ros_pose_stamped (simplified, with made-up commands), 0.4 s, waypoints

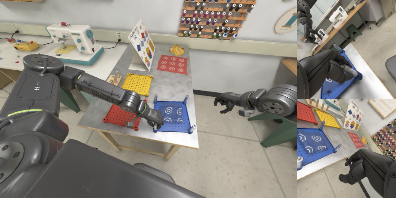R 488 -193 152, 0 0 -100, 80 60 0, 17, tips 12 18 104, 12 60 105, 6 36 62, -8 34 55, -18 33 50. L 340 65 66, 2 -8 -100, -20 98 -9, 11, tips 13 -25 104, 21 -49 106, 5 -49 105, -9 -36 47, -19 -35 43. Base. Head 20 52. Camera 124 25 563, 58 21 -79, 34 -94 0
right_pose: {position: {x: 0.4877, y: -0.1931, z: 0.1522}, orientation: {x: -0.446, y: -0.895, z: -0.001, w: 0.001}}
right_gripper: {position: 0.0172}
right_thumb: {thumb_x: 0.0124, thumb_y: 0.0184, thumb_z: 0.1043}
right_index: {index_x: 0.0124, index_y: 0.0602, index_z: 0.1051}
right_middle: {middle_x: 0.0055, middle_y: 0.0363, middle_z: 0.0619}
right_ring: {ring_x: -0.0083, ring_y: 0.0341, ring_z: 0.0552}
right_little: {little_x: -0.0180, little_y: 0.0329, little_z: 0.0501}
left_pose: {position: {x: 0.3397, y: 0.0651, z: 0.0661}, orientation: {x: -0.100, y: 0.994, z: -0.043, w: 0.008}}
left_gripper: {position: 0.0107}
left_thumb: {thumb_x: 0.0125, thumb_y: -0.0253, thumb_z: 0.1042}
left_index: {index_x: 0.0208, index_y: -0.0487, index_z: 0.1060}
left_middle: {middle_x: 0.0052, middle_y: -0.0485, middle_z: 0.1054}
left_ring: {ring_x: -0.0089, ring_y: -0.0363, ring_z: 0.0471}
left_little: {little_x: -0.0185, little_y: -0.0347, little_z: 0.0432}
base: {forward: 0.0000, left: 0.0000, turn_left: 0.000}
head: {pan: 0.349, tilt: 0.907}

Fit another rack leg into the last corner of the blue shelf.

right_pose: {position: {x: 0.4876, y: -0.1931, z: 0.1522}, orientation: {x: -0.446, y: -0.895, z: -0.001, w: 0.001}}
right_gripper: {position: 0.0170}
right_thumb: {thumb_x: 0.0126, thumb_y: 0.0184, thumb_z: 0.1044}
right_index: {index_x: 0.0122, index_y: 0.0600, index_z: 0.1051}
right_middle: {middle_x: 0.0055, middle_y: 0.0362, middle_z: 0.0622}
right_ring: {ring_x: -0.0083, ring_y: 0.0341, ring_z: 0.0553}
right_little: {little_x: -0.0175, little_y: 0.0325, little_z: 0.0494}
left_pose: {position: {x: 0.3405, y: 0.0652, z: 0.0567}, orientation: {x: -0.100, y: 0.994, z: -0.043, w: 0.008}}
left_gripper: {position: 0.0000}
left_thumb: {thumb_x: 0.0139, thumb_y: -0.0344, thumb_z: 0.1019}
left_index: {index_x: 0.0194, index_y: -0.0426, index_z: 0.1041}
left_middle: {middle_x: 0.0051, middle_y: -0.0448, middle_z: 0.1036}
left_ring: {ring_x: -0.0091, ring_y: -0.0365, ring_z: 0.0468}
left_little: {little_x: -0.0176, little_y: -0.0347, little_z: 0.0437}
base: {forward: 0.0001, left: 0.0002, turn_left: 0.000}
head: {pan: 0.347, tilt: 0.907}
